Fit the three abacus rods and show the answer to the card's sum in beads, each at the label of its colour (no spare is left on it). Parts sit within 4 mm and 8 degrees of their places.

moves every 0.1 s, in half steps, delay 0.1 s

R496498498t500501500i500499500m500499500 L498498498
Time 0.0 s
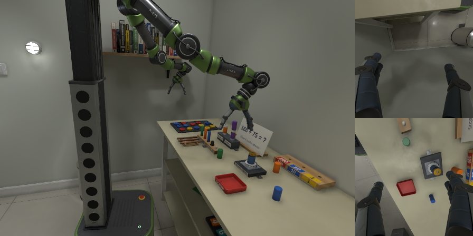C517 R574572464500600500599500513126t500425646i512574647m488574647e510487465 L503573678500600500401500487126t500575645i512426647m488426647e464499617

R498498500500506498500t500509500i500491500m500491500 L498498498502502502500
R500498502499514496500t500512500i500488500m500488500 L499500496503504504500
R501500506495530493500t500511500i500489500m500489500 L497504494507508507500
R503498510493546489500t500510499i500490499m500490499 L497510492513514512500
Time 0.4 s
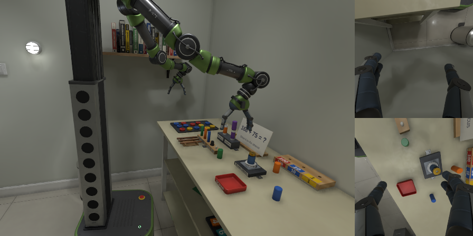C517 R575573464501600499600499508112t500435646i512564647m488564647e510487465 L503573678498600501401499489126t500575645i512426647m488426647e464499617

R502494516493562489500t500511500i500489500m500489500 L499512490518520516500
R499490520493574489500t500511500i500489500m500489500 L502512488522526521500
R493484525495582493500t500512500i500488500m500488500 L502510488521526523500
R486476530496586498500t500511500i500489500m500489500 L503508490520526521500
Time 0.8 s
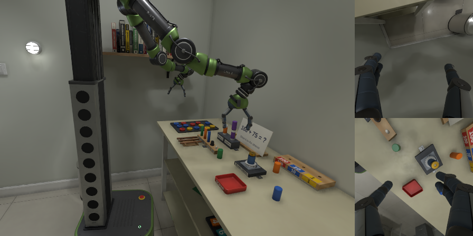C517 R576572467506600493596493473087t500447646i512551647m488551647e506491465 L503575677490599511401490499126t500575645i512426647m488426647e465500613

R479464536498588500500t500511500i500489500m500489500 L503504492516522516500
R473452541499588504500t500511500i500488500m500488500 L503502494513516512500
R464434546499586504500t500512500i500488500m500488500 L501500496509510507500
R456414547500586502500t500512500i500488500m500488500
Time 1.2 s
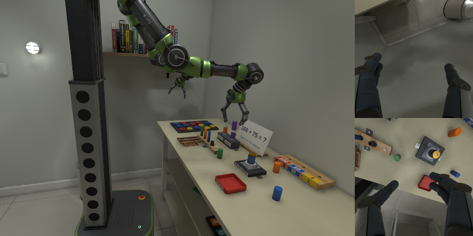C517 R572564474501599490567492426057t500462646i512536647m488536647e497499465 L504576676482596522403479510126t500575645i512426647m488426647e467501609

R446400544499586496500t500512500i500488500m500488500
R439392537497586492500t500512500i500488500m500488500
R430392527500584488500t500510497i500492498m500492498
R423396522502584486500t500504500i500496500m500496500
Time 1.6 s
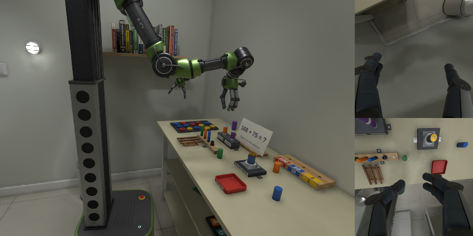C517 R564550480499599488530489405033t500475646i512524647m488524647e486506466 L504576676482596523403479511126t500575645i512426647m488426647e467502608

R417402520506586487500t500508497i500493498m500493498
R411406521511586489500t500517494i500487496m500487496
R410412525517582492500t500504499i500497499m500497499
R410418527523576495500t500494503i500504502m500504502
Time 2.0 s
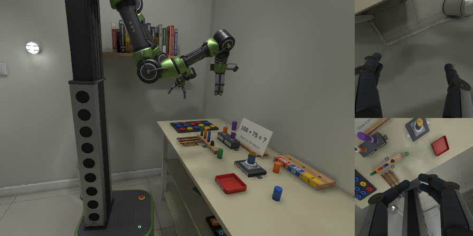C517 R551534484502600492482492402010t500487642i512515644m488515644e471513466 L504576676482596523403479511126t500575645i512426647m488426647e467502608

R424432525525562497500i500507503m500507503
R441448519521546497500
R462466511514528498500
hold
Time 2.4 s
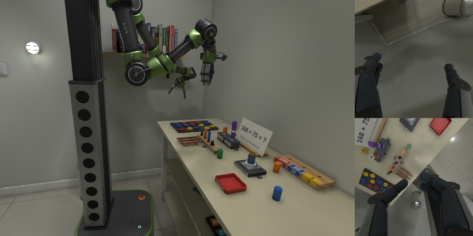C517 R539523489504600504450505414025t500478646i512520647m488520647e458517466 L504576676482596523403479511126t500575645i512426647m488426647e467501609

R492494501504506501500
hold
hold
hold
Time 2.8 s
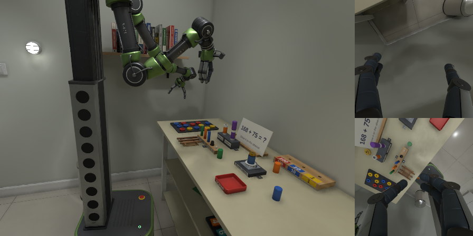C517 R538521490504600506446507416026t500478646i512520647m488520647e456517466 L504576676482596523403479511126t500575645i512426647m488426647e467501609

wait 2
R497498496 L497496496
R497498496 L495494495
R497498496
hold
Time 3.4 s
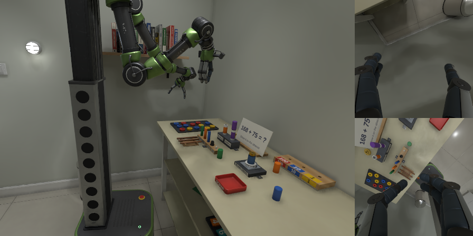C517 R538521489504600506446507416026t500478646i512520647m488520647e456517466 L504576676482596523403479511126t500575645i512426647m488426647e467502608

hold
hold
B500499502
B499494509
L498498498 B497488520
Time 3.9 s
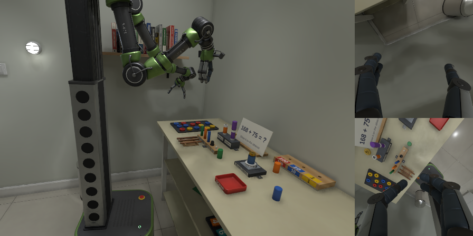C517 R538521490504600506446507416026t500478646i512521647m488521647e456517466 L503576676482596523403479510126t500575645i512426647m488426647e466502608

B495482530
R495498491500500500500 B494476540
B493470548
B492465557
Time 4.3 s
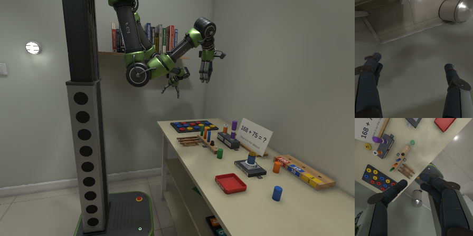C517 R539521494503600506457507410026t500478646i512521647m488521647e461517460 L482576675479596521402479499126t500575645i512426647m488426647e454502603

B492461564
B492457570
B491454575
B491452578
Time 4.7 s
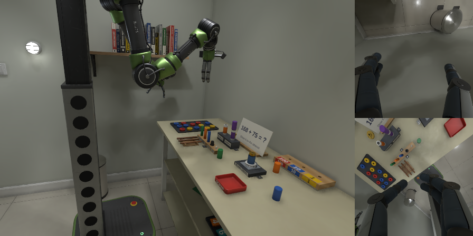C517 R540521502502600506476507403026t500478646i512521647m488521647e471517453 L448576668475596516405479479126t500575645i512426647m488426647e435502591

B491451580
B490450581
B490451581
B491452579
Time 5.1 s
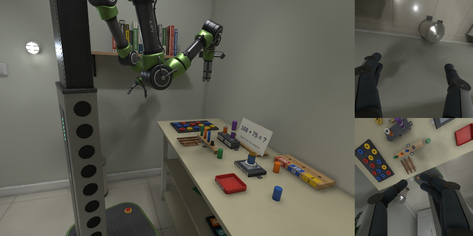C517 R540521511500600507500507400026t500478646i512521647m488521647e484517448 L410576650472596510412479457126t500575645i512426647m488426647e416502573

B491454575
B491457571
B492461565
B493465558
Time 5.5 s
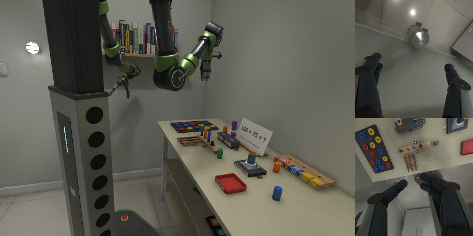C517 R538521519499600507519507402026t500478646i512521647m488521647e494517446 L384576630471596504422479441126t500575645i512426647m488426647e406502558

B493470550
B494475541
B496481531
B497487521
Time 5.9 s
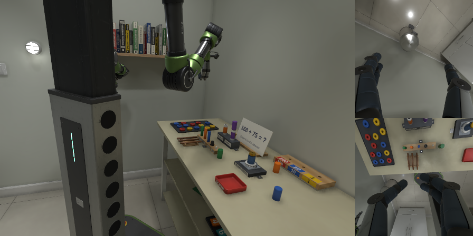C517 R536521524498600506534507406026t500478646i512521647m488521647e504517445 L367576611470596500432479430126t500575645i512426647m488426647e398502541

B498494511
hold
hold
hold
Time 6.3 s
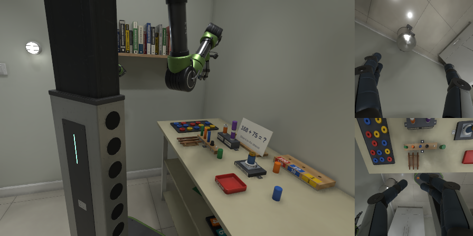C517 R535521525497600506535507407026t500478646i512521647m488521647e505517445 L365576609470596499433479428126t500575645i512426647m488426647e397502539

hold
hold
hold
hold
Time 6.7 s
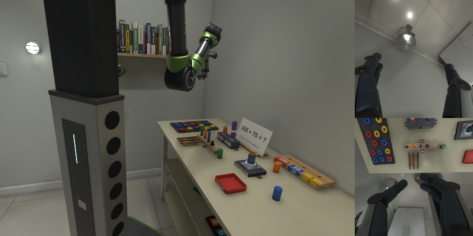C517 R535521525498600506535507407026t500478646i512521647m488521647e505517445 L365576609470596499433479428126t500575645i512426647m488426647e397502539

hold
hold
hold
R500504498 L500502498
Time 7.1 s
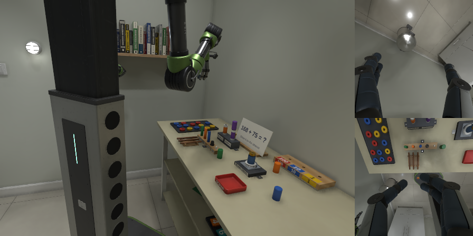C517 R535521525497600506535507407026t500478646i512521647m488521647e505517445 L365576609470596499433479428126t500575645i512426647m488426647e397502539

R501510496e502512502 L501508496e500510502
R501520496e502522502 L501518496e500520502
R501530496e501532504 L501528496e500532502
R501538496e501540504 L500538498e500540502
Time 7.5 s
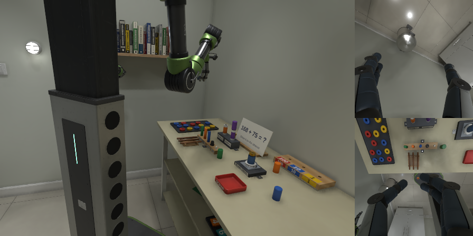C517 R535523525498600506535507407026t500478646i512521647m488521647e505519445 L365578609470596499433479428126t500575645i512426647m488426647e397503539

R500548498e502548502 L500546498e499546504
R500556498e500554500 L500556498e501550504
R500564498e498556498 L500562498e501550506
R501562496e498556498 L500562498e501550506
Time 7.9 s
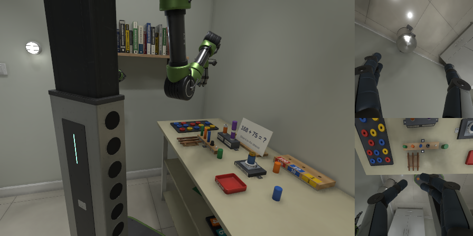C517 R535533525497600506535507407026t500478646i512521647m488521647e505528445 L365588609470596499433479428126t500575645i512426647m488426647e397513539

R501560496e498556498 L500560498e501550506
R501556496e500554500 L501554496e499552504
R501554496e500554500 L501552496e500552502
R500552498e502552502 L500548498e500552502
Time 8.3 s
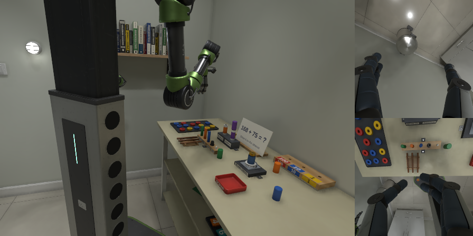C517 R535543525498600506535507407026t500478646i512521647m488521647e505538444 L365598609470596499433479428126t500575645i512426647m488426647e397522539

R500552498e502552502 L500550498e500552502
R500554498e502554502 L500552498e499552504
R500552498e502554502 L500552498e500552502
R501552496e502554502 L500550498e500552502
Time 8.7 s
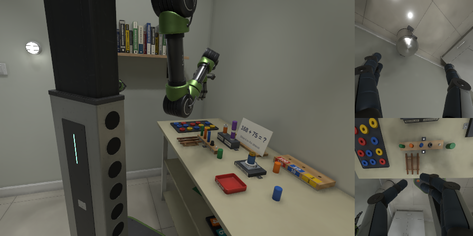C517 R535552525498600506535507407026t500478646i512521647m488521647e505547444 L365607609470596499433479428126t500575645i512426647m488426647e397531539

R501552496e502554502 L500552498e500552502
R501552496e502554502 L501552496e500554502
R500556498e500554502 L501554496e499552504
R500554498e502554502 L500552498e499552504
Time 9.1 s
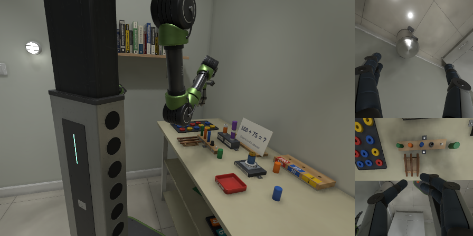C517 R535561525498600506535507407026t500478646i512521647m488521647e505556444 L365616609470596499433479428126t500575645i512426647m488426647e397540539

R500554498e502554502 L500550498e500552502
R500550498e502554502 L500550498e500554502
R500552498e502554502 L500552498e500552502
R501552496e502554502 L500552498e500552502
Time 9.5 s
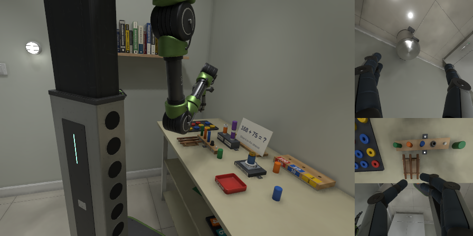C517 R535569525498600506535507407026t500478646i512521647m488521647e505562444 L365624609470596499433479428126t500575645i512426647m488426647e397546539

R501554496e500554500 L500552498e500552502
R501552496e502554502 L500550498e500552502
R500554498e502554502 L500552498e500552502
R500554498e502554502 L501552496e500554502
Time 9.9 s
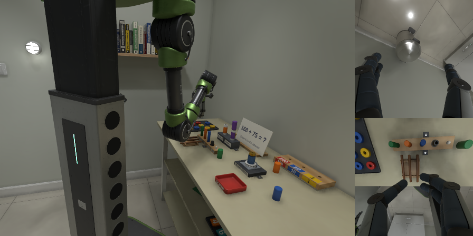C517 R535578525498600506535507407026t500478646i512521647m488521647e505571444 L365633609470596499433479428126t500575645i512426647m488426647e397555539

R500554498e502554502 L500552498e500554502
R500554498e502554502 L500554498e500554502
R500554498e502556502 L500554498e499554504
R500554498e502556502 L500554498e500554502
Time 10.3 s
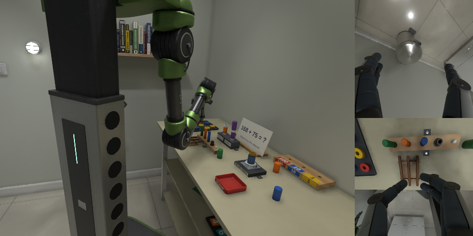C517 R535588525498600506535507407026t500478646i512521647m488521647e505583444 L365643609470596499433479428126t500575645i512426647m488426647e397567539

R500554498e502556502 L500552498e500554502
R500554498e502554502 L500552498e500554502
R501552496e502554502 L500550498e500554502
R501552496e502554502 L500550498e500554500
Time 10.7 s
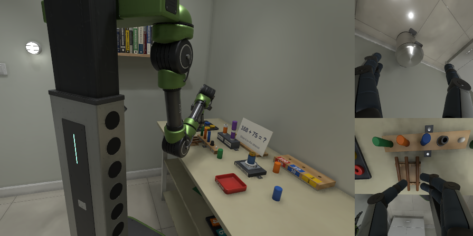C517 R535597525498600506535507407026t500478646i512521647m488521647e505592445 L365652609470596499433479428126t500575645i512426647m488426647e397576539

R500546498e503554504 L500544498e500556498
R500540498e505550509 L500538498e500554498
R500530498e505538507 L500530498e500542498
R500520498e503526504 L500520498e500526500
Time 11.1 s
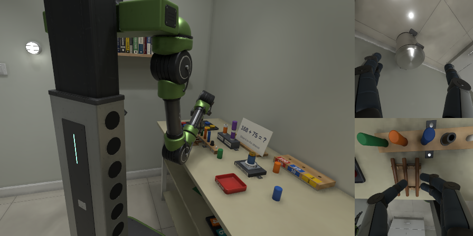C517 R535604525498600506535507407026t500478646i512521647m488521647e505600445 L365659609470596499433479428126t500575645i512426647m488426647e397585539

hold
hold
L501500496
hold
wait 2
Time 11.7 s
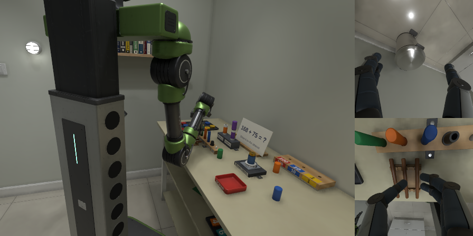C517 R535606525498600506535507407026t500478646i512521647m488521647e505602446 L365661609470596499433479428126t500575645i512426647m488426647e397587539

R497508494500502500500t500504500i500496500m500496500
R491516489500506500500t500507498i500495499m500495499
R488524486500508500500t500504500i500497500m500497500
R488530486500508500500t500508497i500494498m500494498
R490536487502508500500t500514494i500489496m500489496
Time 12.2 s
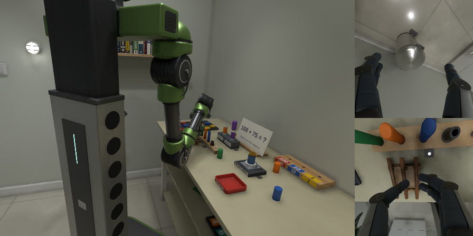C517 R534608524498600506533507406017t500483645i512517646m488517646e504602443 L365661609470596499433479428126t500575645i512426647m488426647e397587539

R491542489t500499500i500500501m500500501
R493542491500504500500
R497540494t500491504i500506502m500506502
R498532498
